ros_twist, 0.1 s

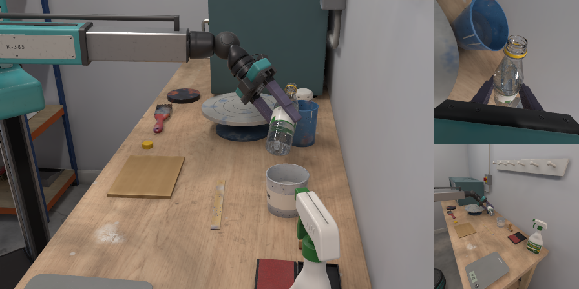R 696 649 105, 76 13 -63, 64 -4 76, 61. Camera 1464 -141 572, -73 53 -43, 60 80 -3

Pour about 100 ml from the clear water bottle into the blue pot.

twist: {linear: {x: 0.000, y: 0.000, z: 0.000}, angular: {x: 0.00, y: 0.00, z: 0.00}}
gripper: {position: 0.057}
